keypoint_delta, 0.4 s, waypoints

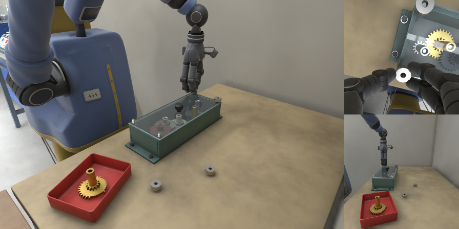R 86 358 878, 0 100 0, -49 0 -87, 16, tips 0 -20 177, 15 19 178, -15 18 178. Base. Camera 1283, 0 48 88, 100 0 0

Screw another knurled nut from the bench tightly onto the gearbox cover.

R502500499502500471495500525t500512496i500491497m500492498 B500500500
